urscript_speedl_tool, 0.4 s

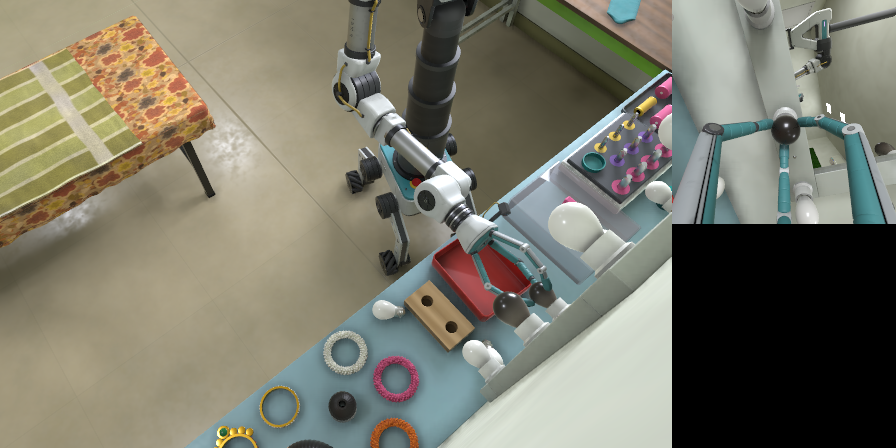R 360 993 366, 62 0 -78, -54 -73 -42, 37, tips 0 -24 199, 25 14 199, -19 12 199. Base. Camera 1194, -3 88 47, 100 4 0

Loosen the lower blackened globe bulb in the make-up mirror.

speedl(in_tool([0.000, 0.000, -0.002, 0.01, 0.01, -2.10]), a=5)
rq_move(223)
set_thumb([0.000, 0.000, 0.000])
set_index([0.000, -0.002, -0.002])
set_middle([0.000, 0.000, 0.000])
set_base([0.000, 0.000, 0.000])
